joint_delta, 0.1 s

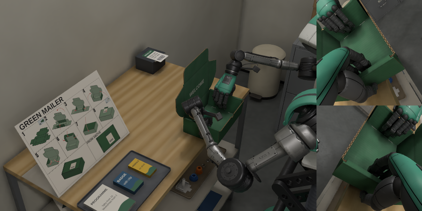R joints 43 39 -36 96 79 -83 -55, 479 -141 829, 0 -4 -100, 3 100 -4, 30, tips 15 27 123, 21 71 125, 4 72 126, -12 71 122, -27 67 109. L joints 47 36 -44 97 77 -80 -48, 473 92 829, 0 5 -100, -3 100 5, 23, tips 15 -32 123, 21 -70 125, 4 -71 125, -13 -69 122, -27 -67 110. Torso joints 234. Base. Camera -69 1288 1954, 43 -67 -60, -85 -53 -1

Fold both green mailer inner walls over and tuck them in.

R482511522496527510476485t500502500i500496499m500496499r500499500l500499500 L481513519499525514474484t500492498i500511498m500505499r500503499l500501500 B500500500
